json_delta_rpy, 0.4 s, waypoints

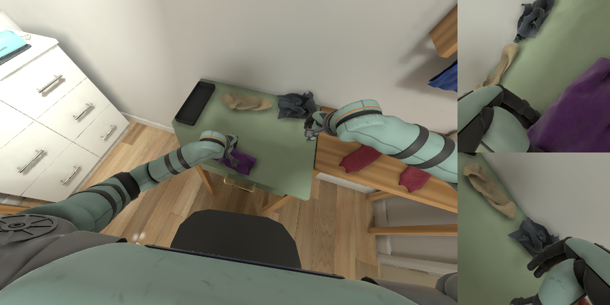R 470 -211 902, 0 0 -100, 100 0 0, 40, tips 13 13 105, 18 66 105, 3 66 106. L 443 49 776, 1 0 -100, -94 35 -1, 31, tips 13 -4 104, 18 -47 106, 4 -48 105. Base. Camera 137 9 1333, 46 8 -88, 13 -99 -2

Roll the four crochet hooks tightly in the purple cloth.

{"right": {"position": {"x": -0.1, "y": -0.2, "z": 0.0}, "thumb": {"thumb_x": 0.2, "thumb_y": 0.2, "thumb_z": 0.0}, "index": {"index_x": -0.1, "index_y": 0.4, "index_z": -0.1}, "middle": {"middle_x": 0.0, "middle_y": 0.1, "middle_z": 0.0}}, "left": {"position": {"x": -0.5, "y": 0.0, "z": 7.0}, "rotation": {"roll": 0.0, "pitch": -0.1, "yaw": 0.0}, "grip": 0.20, "thumb": {"thumb_x": 0.2, "thumb_y": -13.6, "thumb_z": -0.1}, "index": {"index_x": -1.2, "index_y": 8.9, "index_z": -3.0}, "middle": {"middle_x": 0.1, "middle_y": 4.1, "middle_z": -1.8}}}
